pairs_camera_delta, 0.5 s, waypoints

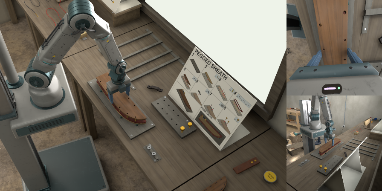R -120 7 1768, 0 66 75, 83 -42 36, 84. Base. Camera 2190, -1 -66 -75

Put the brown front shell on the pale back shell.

position x=+0 y=+5 z=+6 grip=-10 | base forward=+0 left=+0 turn_left=+0.0
